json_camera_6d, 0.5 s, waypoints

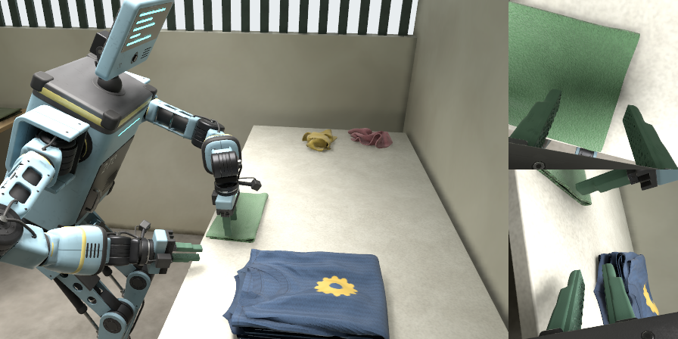R -156 224 1174, 90 11 43, 30 -85 -42, 20. L -71 164 1320, 5 86 51, -16 51 -84, 66. Base. Camera 1540, 0 -91 -41
{"right": {"position": [-0.156, 0.224, 1.174], "rotation": [-0.320, -0.509, 0.799, 0.302, -0.854, -0.423], "gripper": 0.020}, "left": {"position": [-0.071, 0.164, 1.320], "rotation": [0.986, 0.034, -0.164, -0.158, 0.511, -0.845], "gripper": 0.066}, "base": [0.000, 0.000, 0.000]}

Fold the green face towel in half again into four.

{"right": {"position": [-0.156, 0.225, 1.172], "rotation": [-0.325, -0.514, 0.794, 0.301, -0.852, -0.429], "gripper": 0.020}, "left": {"position": [-0.070, 0.171, 1.314], "rotation": [0.990, 0.039, -0.133, -0.134, 0.512, -0.848], "gripper": 0.066}, "base": [0.000, 0.000, 0.000]}
